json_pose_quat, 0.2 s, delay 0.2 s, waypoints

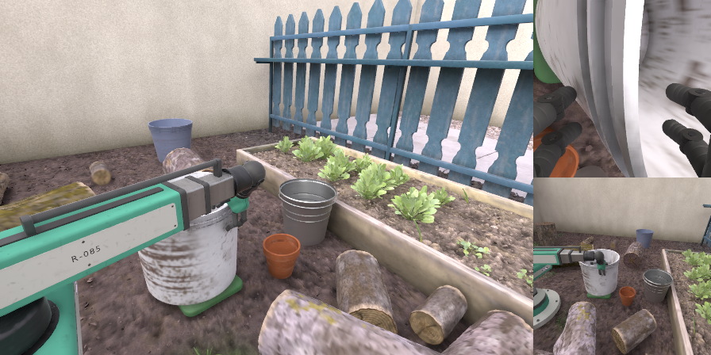R 592 304 341, -12 58 -81, -19 79 59, 77, tips 18 -47 147, 18 46 147, -18 46 147, -18 -47 147. Camera 222 -512 849, 51 77 -38, 84 -55 1
{"arm": {"position": [0.592, 0.304, 0.341], "rotation": [0.029, 0.110, -0.944, -0.309], "gripper": 0.077, "thumb": [0.018, -0.047, 0.147], "index": [0.018, 0.046, 0.147], "middle": [-0.018, 0.046, 0.147], "ring": [-0.018, -0.047, 0.147]}}

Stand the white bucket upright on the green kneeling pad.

{"arm": {"position": [0.592, 0.304, 0.352], "rotation": [0.030, 0.109, -0.944, -0.311], "thumb": [0.018, -0.046, 0.147], "index": [0.018, 0.045, 0.146], "ring": [-0.018, -0.046, 0.147]}}
